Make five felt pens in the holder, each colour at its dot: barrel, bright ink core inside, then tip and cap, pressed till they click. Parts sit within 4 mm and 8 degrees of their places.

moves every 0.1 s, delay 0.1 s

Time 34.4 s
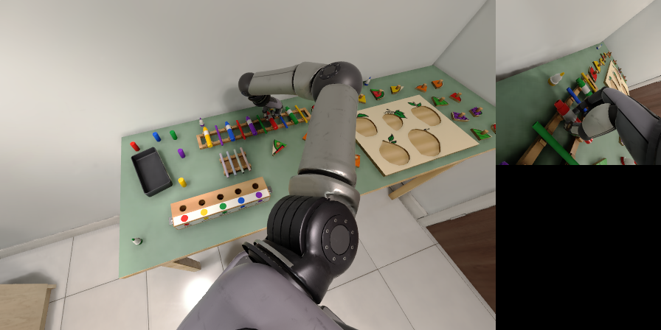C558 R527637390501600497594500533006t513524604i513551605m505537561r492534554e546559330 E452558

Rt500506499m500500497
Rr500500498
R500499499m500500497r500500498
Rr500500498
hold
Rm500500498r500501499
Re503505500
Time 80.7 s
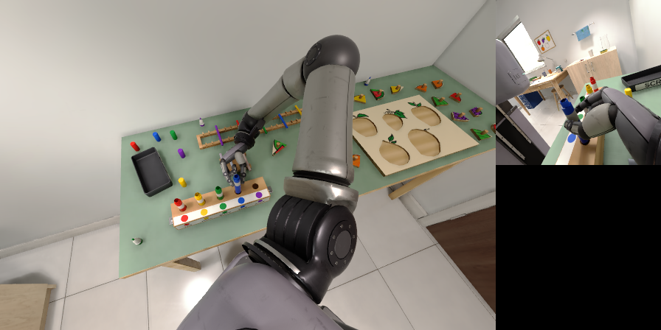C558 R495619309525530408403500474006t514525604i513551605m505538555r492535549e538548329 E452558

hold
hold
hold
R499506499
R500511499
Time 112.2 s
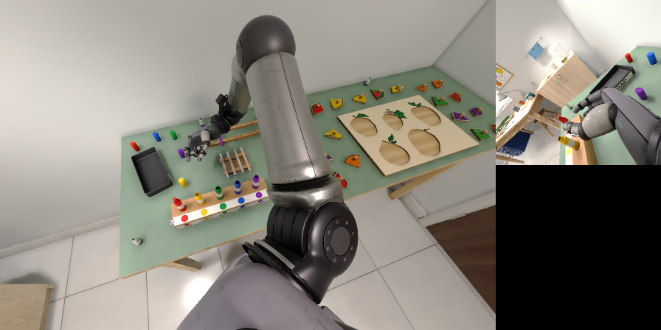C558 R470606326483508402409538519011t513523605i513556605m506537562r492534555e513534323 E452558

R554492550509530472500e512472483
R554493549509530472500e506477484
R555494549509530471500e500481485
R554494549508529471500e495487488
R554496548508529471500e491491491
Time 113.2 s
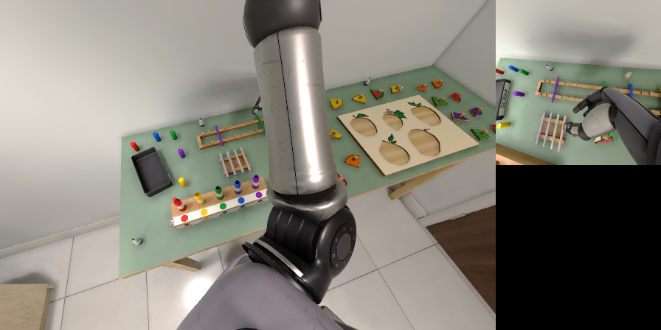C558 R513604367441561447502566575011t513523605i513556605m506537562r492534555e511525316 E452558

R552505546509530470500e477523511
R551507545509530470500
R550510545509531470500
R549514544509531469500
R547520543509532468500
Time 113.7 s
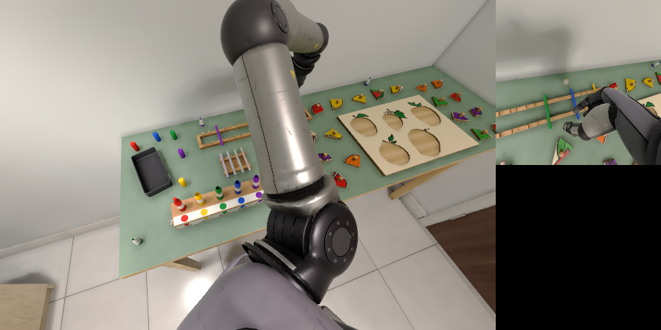C558 R536608387456587479557546568011t513523605i513556605m506537562r492534555e502536321 E452558

R545526542509532468500
R539536538509531469500
R533544532508528472500e497584518
R522544521506520480500e502571512
R513537511504511488500
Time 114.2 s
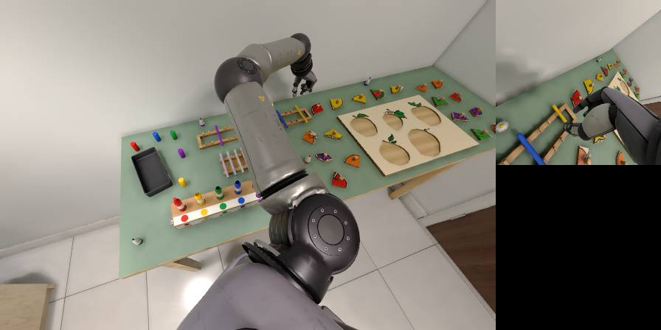C558 R554620403492600501592507538011t513523605i513556605m506537562r492534555e499565329 E452558

R505523504
hold
hold
hold
hold
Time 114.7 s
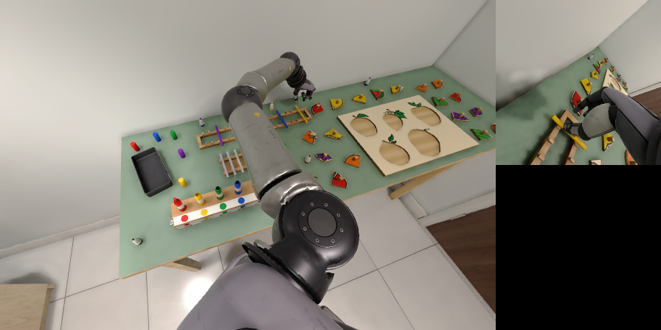C558 R557628405499600504595500532011t513523605i513556605m506537562r492534555e500571330 E452558

hold
R498506503500499500500
R496514506t500502500i500497500
R496521507t500505499i500498500
R497523505500499501500t500502500
R498521502t500504499i500498499
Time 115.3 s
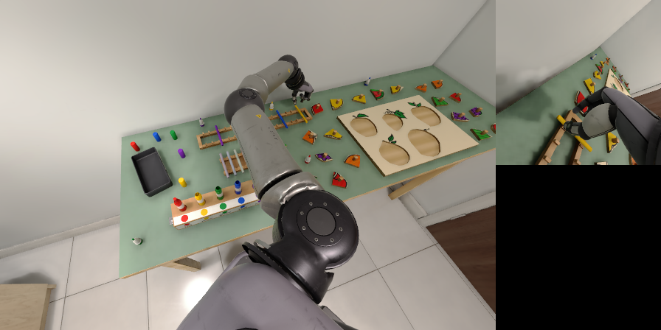C558 R556633407499600503595500533007t513525604i513554605m506537562r492534555e502575330 E452558

R499517500t500499500i500501500
R499511499t500502500i500498500r500500499
R500505499t500501500m500500498r500500498
hold
Rt500503500i500498500m499500501r500500501
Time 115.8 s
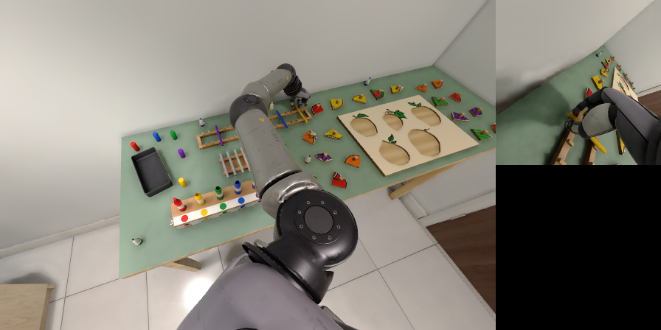C558 R555639408498600503594501533004t513527604i513552605m506537560r492534554e503577330 E452558

Rt500503500i500497500
Rt499503500i500497500m500500502
Rt499503500i500496500
Rt500503500
Rt501500500i500499500
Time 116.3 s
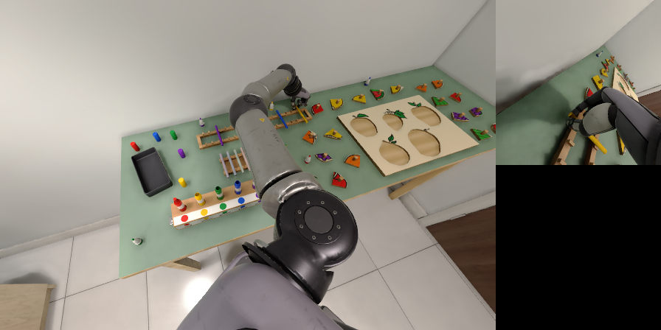C558 R555639408498600503594501533000t512531604i513549605m505537562r492534555e503577330 E452558

Rt500502499i500498499m500500499r500500499
Rm500500498r500500498
Rt500504499i501497499m500500497
Rr500500498
Rm500500498
hold
Rr500501499
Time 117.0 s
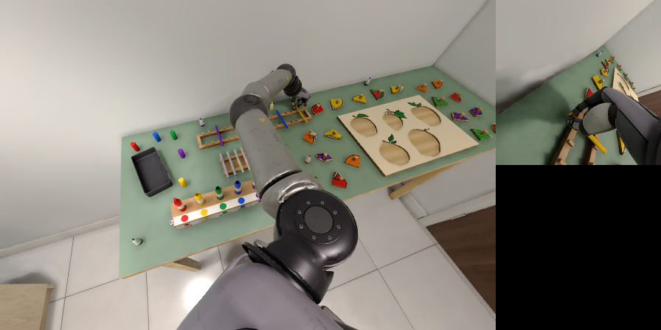C558 R555639408498600503594501533000t513531604i514549605m506537559r492534552e503577330 E452558

R500493499
R500483499
R499469498
R498456496500499500500
R495446493499496503500e489466496
R493439489499493507500
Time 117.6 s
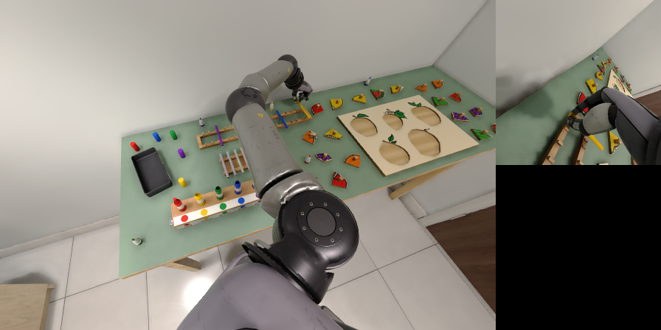C558 R555627407497600503594501534000t513531604i514549605m506537559r492535552e500570330 E452558

R489436483498488512500
R485436478497485515500
R481440471496481518500
R477445467495479520500
R473451462495477522500e510438474
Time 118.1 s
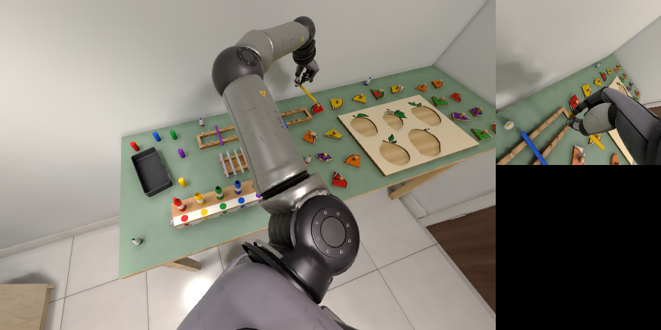C558 R548602399477597497582521553000t513531604i514549605m506537559r492535552e499544324 E452558

R469456458494476524500e513445473
R466462455494475525500
R464467453494474525500
R463472452494473526500
R462475451494473526500
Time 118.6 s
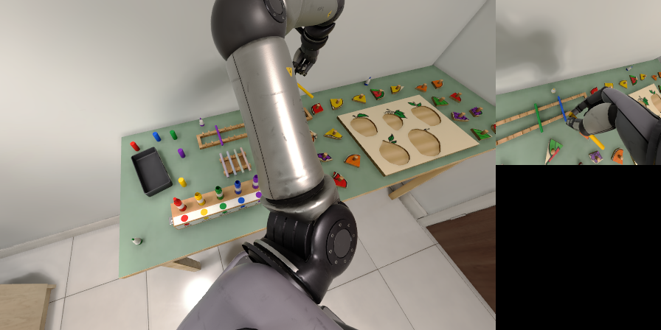C558 R533587381450584477548549573000t513531604i514549605m506537559r492535552e505523312 E452558

R460479450494473526500e519472476
R459482449494473526500e518477479
R457486448493472527500e517481482
R457489448493472527500e519484484
R456491448493472527500e518487487
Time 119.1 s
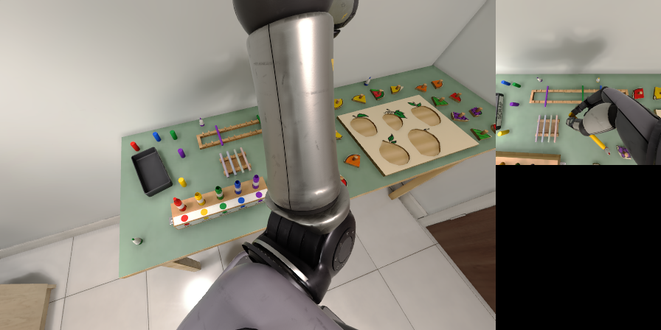C558 R516579359438559449497563577000t513531604i514549605m506537559r492535552e512513302 E452558

R456494448493472527500e510493491
R455495447493472527500t502503499i500497499e502497496
R455498447493472527500e501499499
R454499447493472527500e504500501
R454502447493472528500e507501504
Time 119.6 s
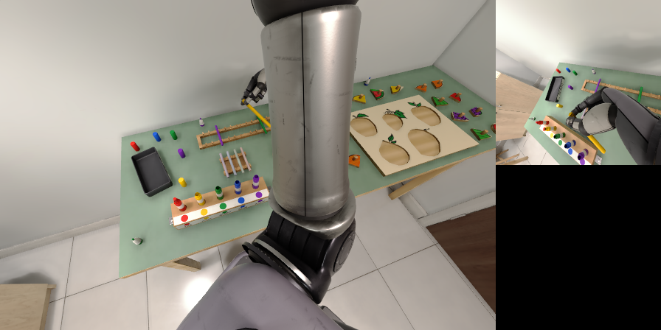C558 R499576338446531422446558561000t514531604i514549605m506537559r492535552e514511299 E452558

R454504447493471528500e506504508
R453506446493471528500e504508514
R453509446493470529500e507512520
R452512446493470529500
R455517448493470530500t499503499
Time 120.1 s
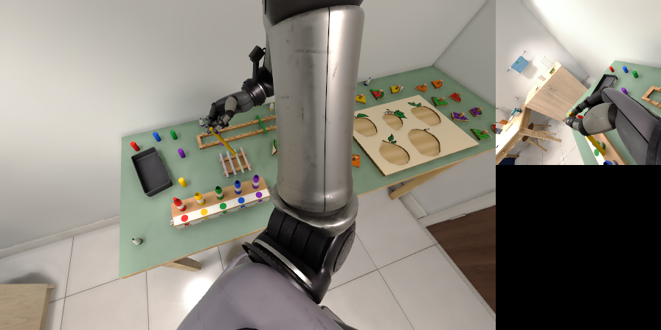C558 R481578316476507403409532525000t514531604i514549605m506537559r492535552e517514305 E452558

R458522452493470529500
R465526461494475525500
R475527473495482518500e478536530
R486523484497490510500
R494515492
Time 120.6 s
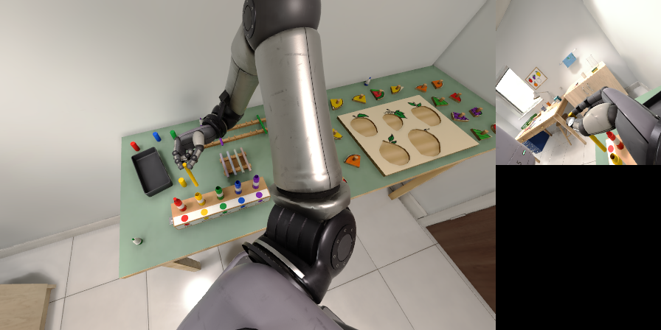C558 R469587301508497400400501492000t513531604i513549605m506537559r492535552e511527317 E452558

hold
hold
R499500499
R499500499500500500500
hold
hold
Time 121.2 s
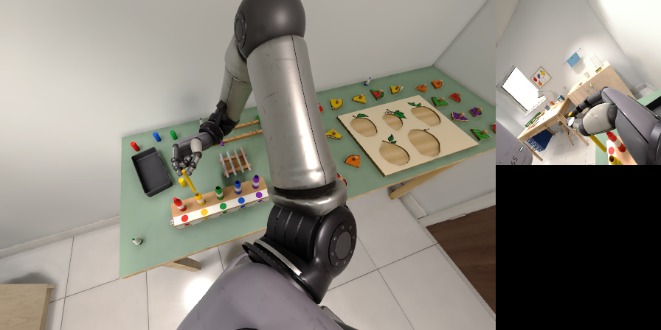C558 R469589300509496400400500491000t513531604i513549605m506537559r492535552e510529319 E452558

R500504500
R501509500500500499500
R501511500
R501511499
R500509499
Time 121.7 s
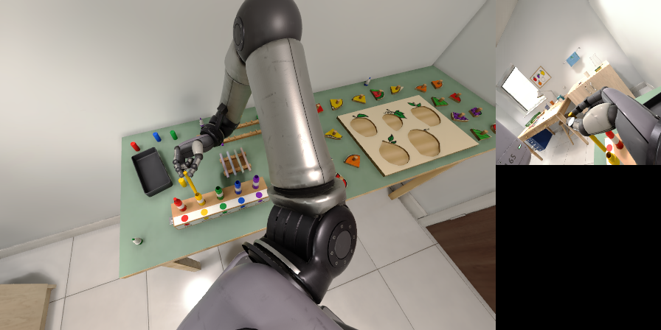C558 R469592301509496400400501491000t513531604i513549605m506537559r492535552e509531320 E452558

R500508499
R500507499
R500507499
hold
hold
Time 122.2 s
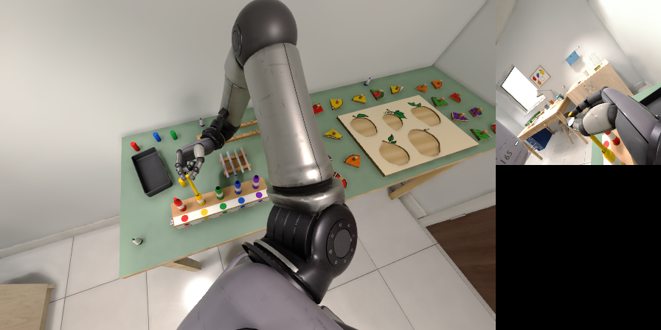C558 R469595301509496400400501491000t513531604i513549605m506537559r492535552e508533322 E452558

hold
hold
R499505498
R500512498
R500519498
R500524499e491520508
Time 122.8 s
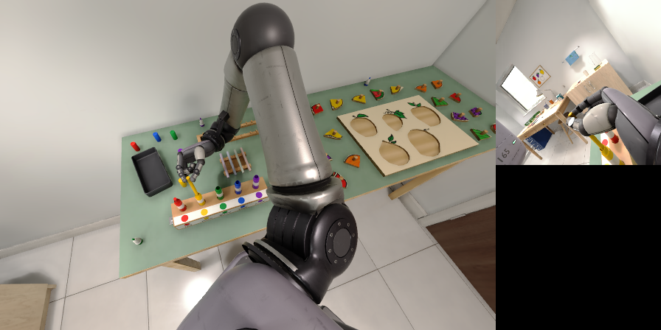C558 R469598300509496401400501491000t513531604i513549605m506537559r492535552e508536323 E452558

R499527499
R499528499
R499529499
R500528499
R500525499
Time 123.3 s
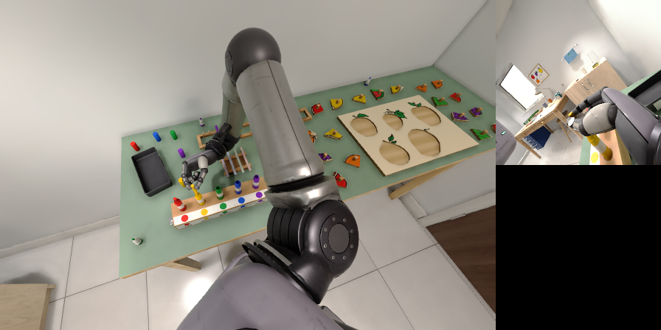C558 R469610300509496401400501491000t513531604i513549605m506537559r492535552e505545326 E452558

R500520498
R500517498
R500513499t501503500
R500509499
hold
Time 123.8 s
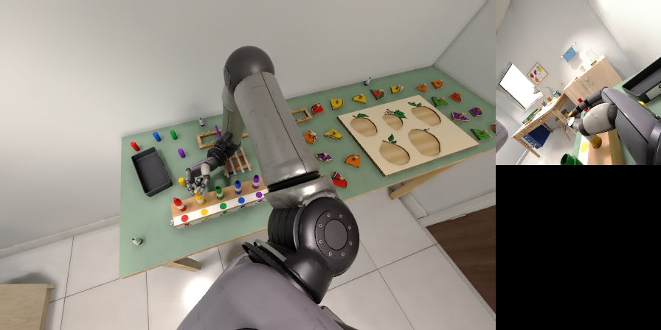C558 R469617300509496401400501491000t513531605i513549605m506537559r492535552e503552328 E452558

hold
hold
Rt500502499
Rt500501500i500499500
Rt500499500i500501500
Rt500498500i500502500
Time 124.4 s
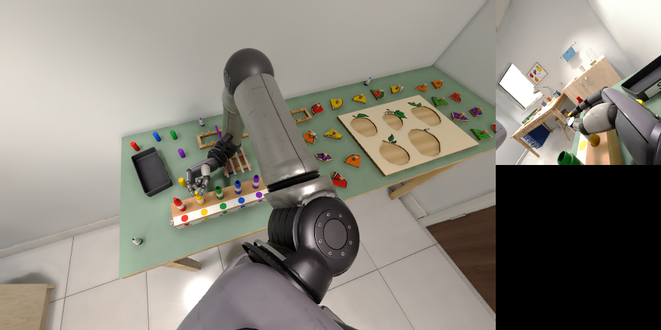C558 R469617300509496400400501491000t513530605i513549605m506537559r492535552e503552328 E452558

Rt500497500i500504500
Rt500496500i500504500
Rt500496500i500502500m500500501r500500501
Rm500500502r500499502
R500498501t500496500i499503500m500500503r500499503
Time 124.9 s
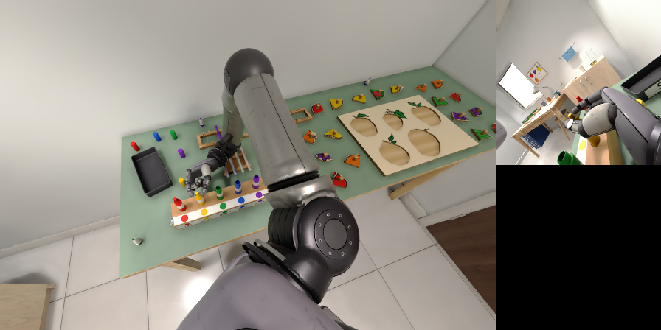C558 R469617300509496400400501491007t513525605i514553605m506537560r492534553e503552328 E452558

R499493508e497497498
R500486519500501498500e502492498
R504481532502509491500r500500501e510481497
R510479542504518482500m500500501
R518481549506526473500
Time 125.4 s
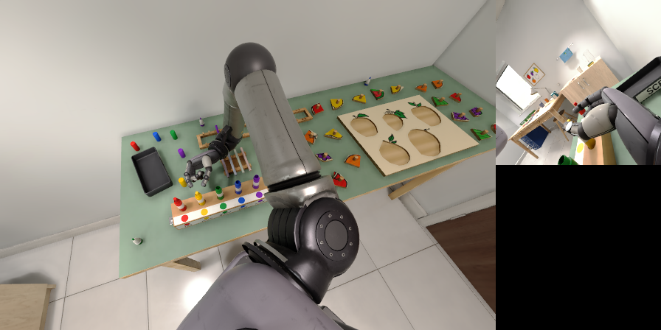C558 R470612309501497400400509498011t513523605i513556605m506537562r492534555e506547327 E452558

R524484552507531469500
R528487552507533467500e514458481
R529489552508533466500
R530491551508533466500
R530492551508533466500
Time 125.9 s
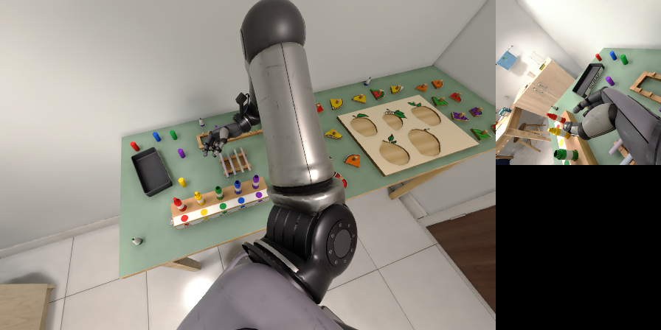C558 R479608331461516410423549542011t513522605i513556605m506537563r492534555e511530320 E452558

R530493550508534466500e483475474
R530494549508534465500e474481474
R529496548508534465500e467488475
R529497547508533465500e464495478
R528499547508533466500e460504481
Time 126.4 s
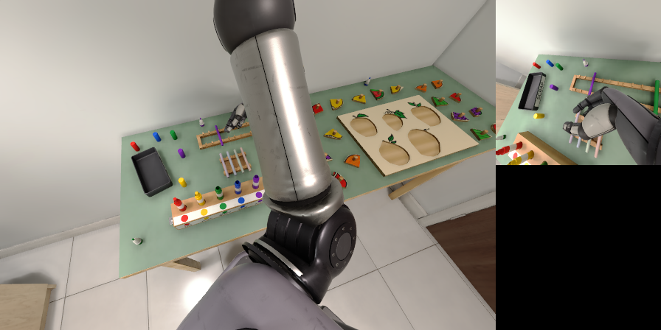C558 R491607352439550438481567572011t513522605i513556605m506537563r492534555e502523310 E452558

R528501546508533465500
R526503545508533465500
R525505544508533465500
R524508544509533465500
R523512543509533465500
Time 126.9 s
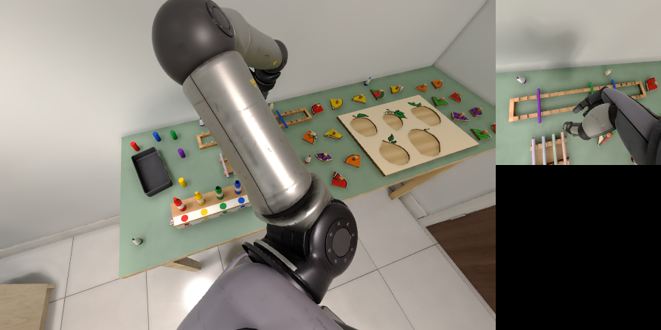C558 R503609372451582472546552572011t513522605i513556605m506537563r492534555e485531305 E452558

R522517542508533465500e459566505
R520522540508533465500e466577509
R517530535508532466500
R514536530508530469500
R510537520506522477500
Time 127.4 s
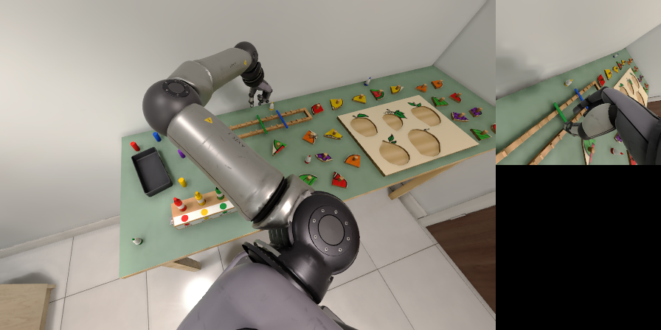C558 R512619389488599496589513543011t513522605i513556605m506537563r492534555e472559309 E452558

R506533512504514486500
R504522504
hold
hold
hold
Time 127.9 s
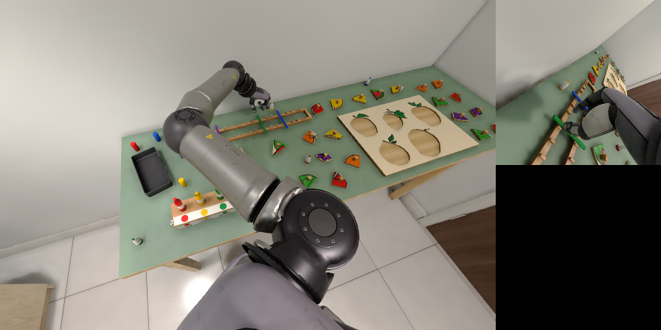C558 R514628392500600500595500532011t513522605i513556605m506537563r492534555e473571311 E452558

hold
R498507503
R497514506t500502499i500498500
R498521506t500505499i500497500m500500499r500500499
R499522504t500502500i500498500m499500500r500500501
R500520501t500503499i500498499m500500499r500500499
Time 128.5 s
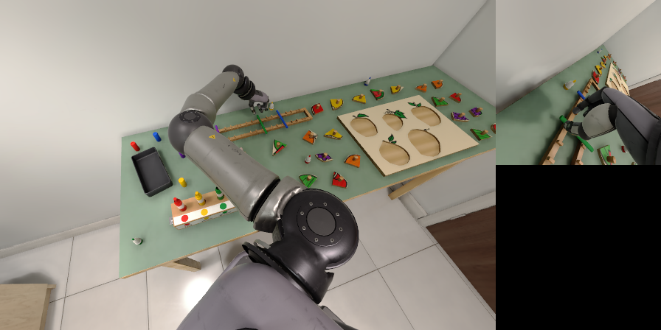C558 R514634394500600500595500532007t513526604i513554605m505537562r492534555e475574313 E452558

R499517499t500499500i500500501m500500501r500500501
R500511499501500500500i500501500
R500505499
hold
Rt499503500i500496500
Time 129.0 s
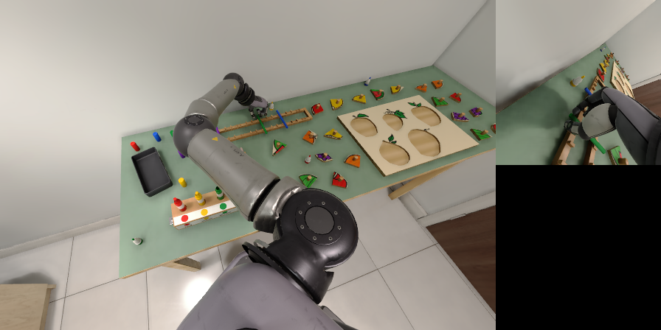C558 R514639394500600500595500532007t513525604i513554605m505537563r492534556e475576313 E452558

Ri500497500m500500499
Rt500504500i500496500
Rt500504500i500496500
Ri500496500
Rt500503500i501496500
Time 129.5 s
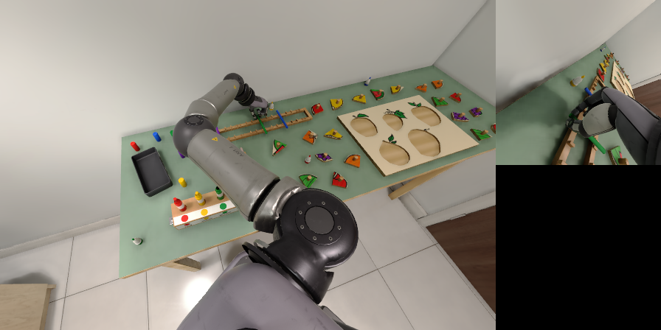C558 R514639394500600501595500532001t513530604i513549605m505537562r492534556e475576313 E452558

Rt500501500i500498500r500500499
Rt500502499i500497499m500500499r500500498
Rt500504499i500496499m500500498
Ri501496499m500500497r500500498
Rr500500498
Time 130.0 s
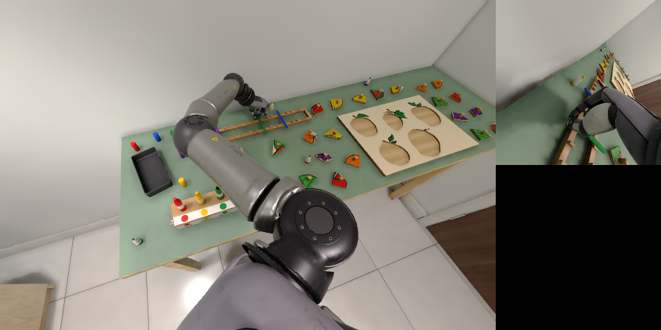C558 R514639394500600501595500532000t512530604i513548606m505537560r492534554e475576313 E452558

hold
hold
R500488499e499497500
R500476499e497490498
R499460497500499501500e494479495
R499449495499497503500e494469494
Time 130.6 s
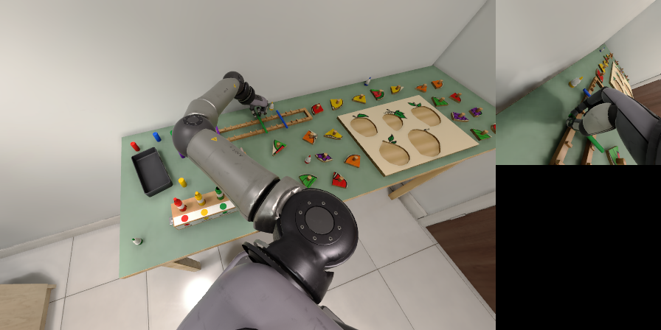C558 R514635394500600501595500532000t512530604i514548606m505537559r492534552e475574313 E452558

R498439491498492508500e494455491
R498435486496487512500
R496434479494482518500
R494436472493477521500
R491440466492473525500
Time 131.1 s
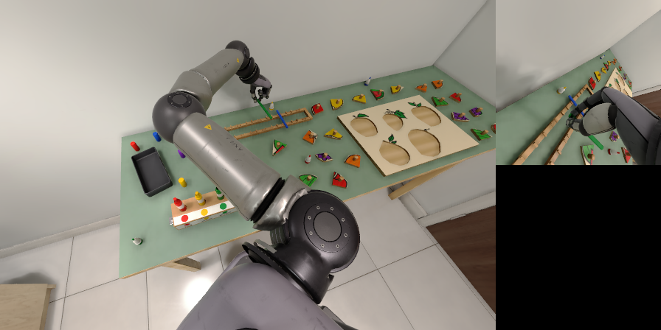C558 R512611389486599495588515546000t512530604i514548606m505537559r492534552e474551308 E452558

R489446460491470528500e527427481
R487454456490468531500t502504499r500501499e534434482
R486461453490467532500
R485468452490466533500
R484473451490465532500
